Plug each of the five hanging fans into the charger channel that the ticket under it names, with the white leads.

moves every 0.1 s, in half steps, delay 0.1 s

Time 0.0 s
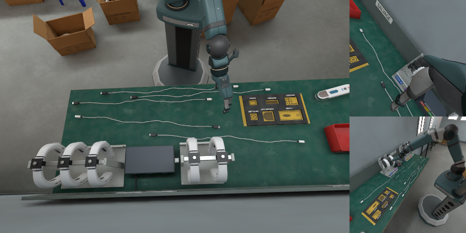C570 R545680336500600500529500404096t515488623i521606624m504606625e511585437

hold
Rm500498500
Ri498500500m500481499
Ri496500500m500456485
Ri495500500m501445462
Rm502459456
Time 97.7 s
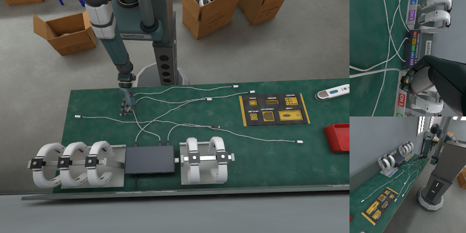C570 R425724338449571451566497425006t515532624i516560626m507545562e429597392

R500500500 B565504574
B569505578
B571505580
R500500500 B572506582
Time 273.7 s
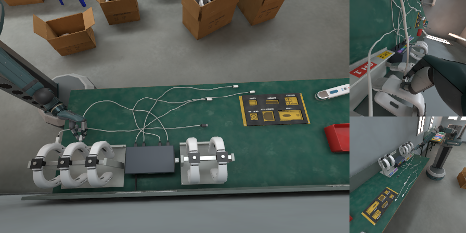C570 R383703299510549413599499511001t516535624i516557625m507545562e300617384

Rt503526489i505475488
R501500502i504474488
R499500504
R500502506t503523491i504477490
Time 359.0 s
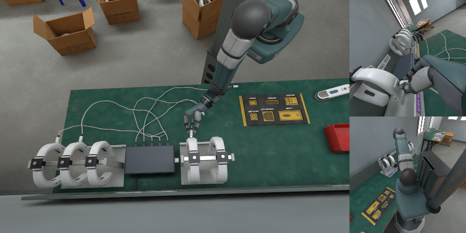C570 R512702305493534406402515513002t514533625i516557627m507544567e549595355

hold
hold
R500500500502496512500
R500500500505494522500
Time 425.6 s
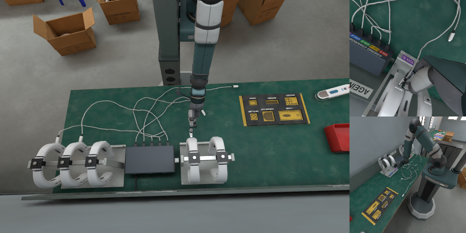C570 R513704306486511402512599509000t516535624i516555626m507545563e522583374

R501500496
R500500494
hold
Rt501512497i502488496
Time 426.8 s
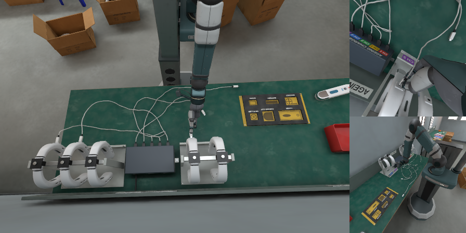C570 R513704305486511402512599509000t515537624i516555626m507545563e522583374

R501498496
hold
R503498495
hold
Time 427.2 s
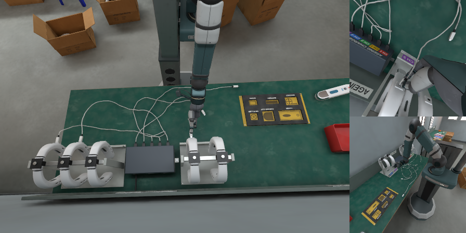C570 R513704305486511402512599510000t515537624i516555626m507545563e522583374

R502498493
hold
R501498491
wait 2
R501496491t505538479i508462476
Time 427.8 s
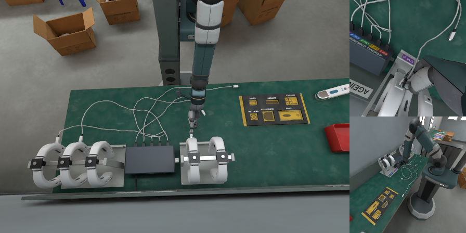C570 R513704305486511402512599510000t515537624i516555626m507545563e522583374

Rt506541477i509459473
R501498489t506541476
R501498489i509459472
R500496487i509458472
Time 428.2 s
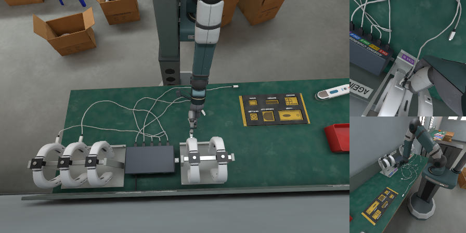C570 R513703305486511402512599510000t515538624i516555626m507545563e522583374

hold
R502496485
R501496483
hold
R500496485498500501500
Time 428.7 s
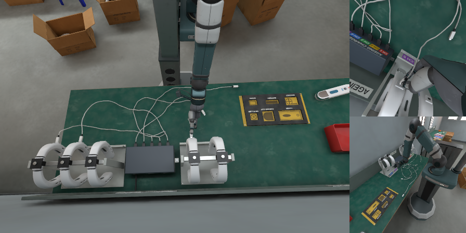C570 R513703304486512402512599510000t515538623i516556626m507545563e522583374

hold
hold
R502496485t507541475i510456470
R501496483
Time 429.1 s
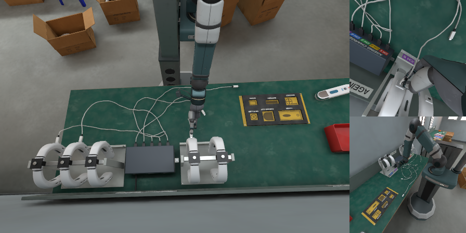C570 R513703304486512402512599510000t515538623i516556626m507545563e522583374

R502496480
R502496479
R502496479
R501496477
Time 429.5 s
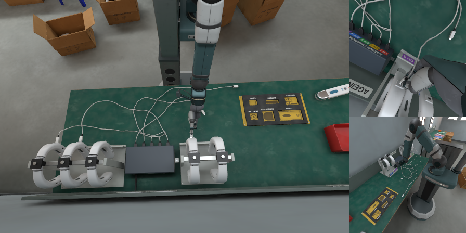C570 R513703304486512402512599510000t515539623i516556626m507545563e522583374

hold
hold
R501496483
hold
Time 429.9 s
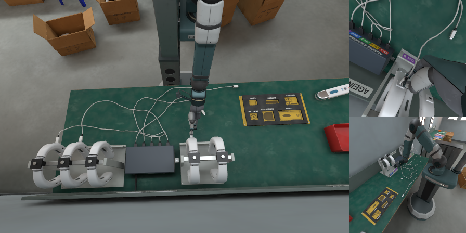C570 R513703303486512402512599510000t515539623i516556626m507545563e522583374

Rt506539477i509457472
R500496487t505536481i508460476
R502498493t505533483i508462478
R501498496t504531484i507464480
R500500500t504530485i507465481
R501500502t504530486i507466482
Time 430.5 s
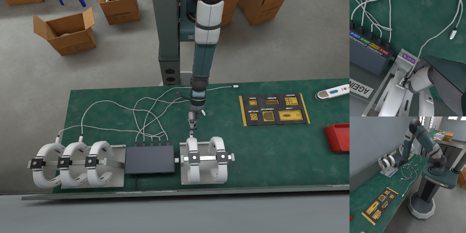C570 R513703304486511402512599510000t515539623i516556626m507545563e522583374

R501500504t504529487i506467483
Rt504526489i506470486
R501498504t504529487i506468484
hold
hold
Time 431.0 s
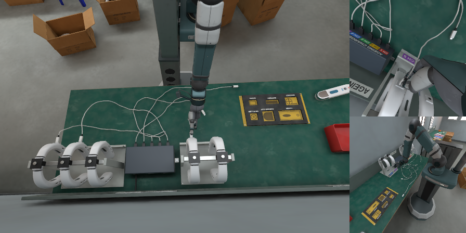C570 R513703304486511402512599509000t515538624i516556626m507545563e522583374

R501500502
Rt504528487
Rt503520492i504478490m500500502
Rt501503498i501495497m500500505
Rt500492500i499508499m500498508
Rt500490500i499510499m500499508
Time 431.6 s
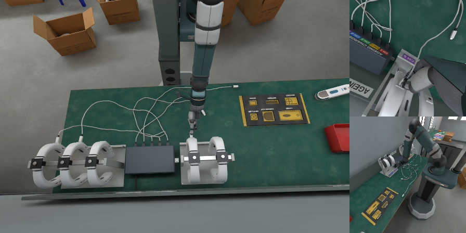C570 R513703304486511402512599509000t515535624i516558626m507544568e522583374

Rt501490500i499510499
Rt500495500i499506500
Rt500499500i500501500m499500502
R503500501
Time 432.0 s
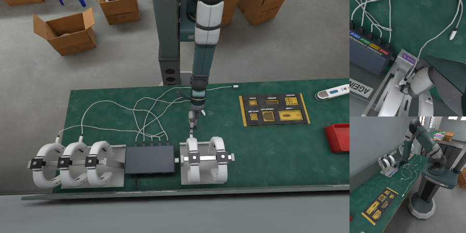C570 R513703304486511402512599509013t515527624i515567625m506544573e522583374

R509498514500498500500m500500501
R517494528
R520492538499498498500
R522490543501500496500
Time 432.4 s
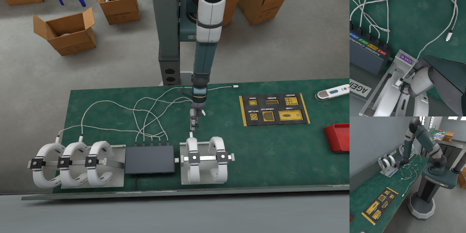C570 R516703308487511401513599509012t515527624i515566625m506543574e523582375

R522484550500506487500
R519478553500514479500
R513478548498520473500
R509482537499522471500t500498500i500502500
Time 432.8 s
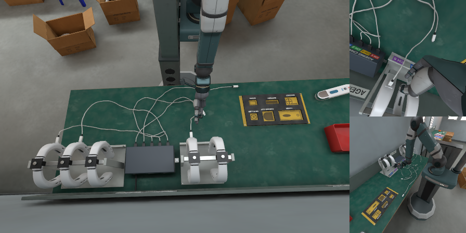C570 R520699320480513403527596507012t515527624i515566625m507543574e526576380

R505486524499524471500
R503490516499524471500
R500494513499526471500
R499494509499526471500
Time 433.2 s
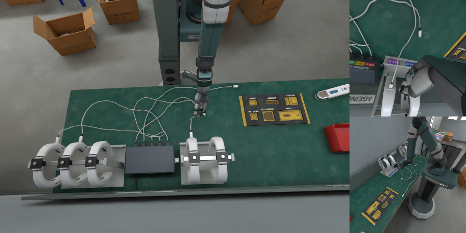C570 R520697324468517407545589501015t515526624i515568625m507544574e526573383

R500494506500524473500
R499496504500524473500
R497496503499526471500
R497496503497526471500
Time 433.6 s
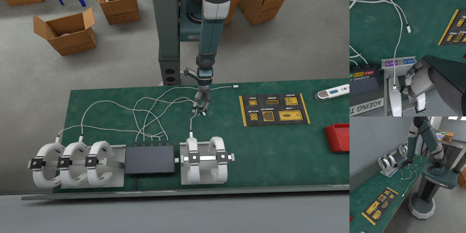C570 R519696325455525414562578491015t515525624i515568625m507544574e527571385

R497496503498526473500
R497496503500526473500
R498496501500526473500
R497498499497526471500
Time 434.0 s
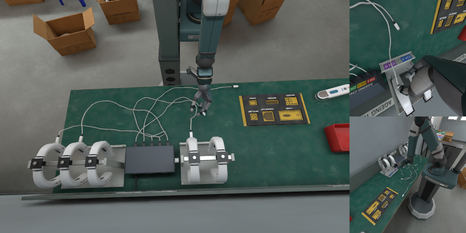C570 R518695326445536425575562475015t515525624i515568625m507544574e526569387

R496498499497526471500
R496496501498526473500
R496496501498524473500
R496498499498526473500
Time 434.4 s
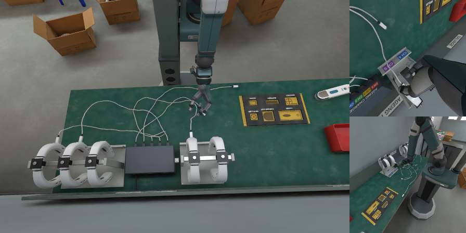C570 R517695327440547435579545459015t515525624i515568625m507544574e525568389

R495498497498526473500
R494498500497526471500
R494496500497526471500
R494496500497526471500
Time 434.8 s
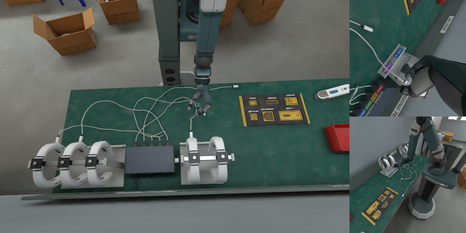C570 R515695327440558446578528443015t515525624i515568625m507544574e524568389

R493498498498526473500
R493498498498526473500
R493498498498526473500
R493498498497526471500
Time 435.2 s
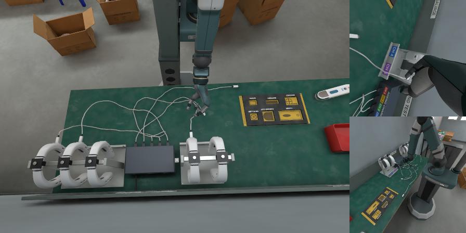C570 R514695327443570456569512429015t515525624i515568625m507544574e523567390

R493498498495526472500
R493498498495526472500
R491498499496526474500
R491498499496526474500
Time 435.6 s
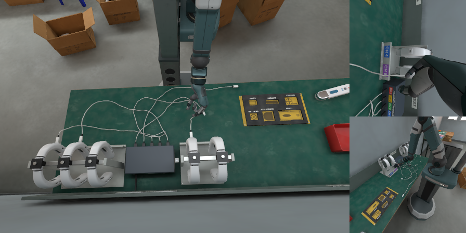C570 R513695327450578463557498418015t515525624i515568625m507544574e522567391

R491498499495526472500
R491500499495526472500
R491500499495526472500
R492500500495526472500
